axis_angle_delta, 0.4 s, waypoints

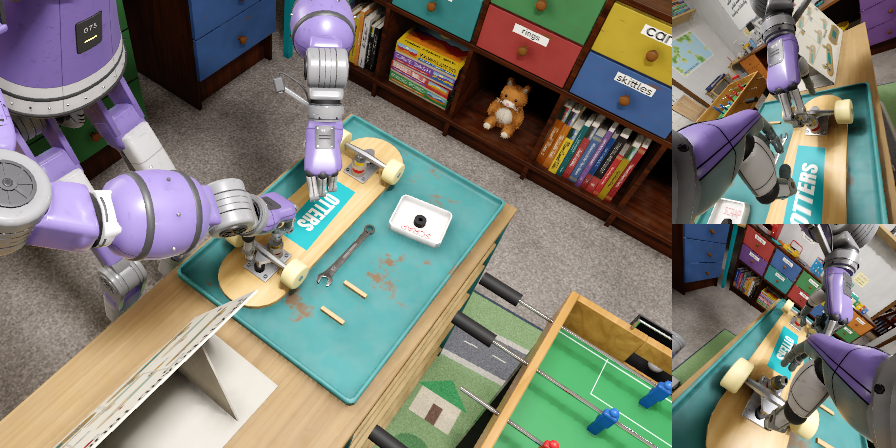R 420 2 90, 0 0 -100, 0 100 0, 74, tips 14 2 125, 24 91 126, 7 92 125, -10 40 63. L 422 133 109, 0 0 -100, -64 76 0, 10, tips 17 -29 106, 18 -65 108, 6 -43 74, -10 -40 66. Base. Camera 827 -478 967, -30 53 -79, 80 59 9

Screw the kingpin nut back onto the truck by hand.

right position: -3.3 -5.8 4.4; rotation: 0.03 0.01 -1.00 11.2; gripper: 7.5; thumb: 0.0 0.0 0.0; index: 0.0 0.0 0.0; middle: 0.0 0.0 0.0; ring: 0.0 0.0 0.2
left position: 0.2 -4.7 -0.2; rotation: -0.01 0.01 1.00 13.3; gripper: 1.0; thumb: 0.0 0.1 0.0; index: 0.0 0.0 0.0; middle: 0.0 0.0 0.0; ring: 0.0 0.0 0.0
base: 0.0 0.0 0.0
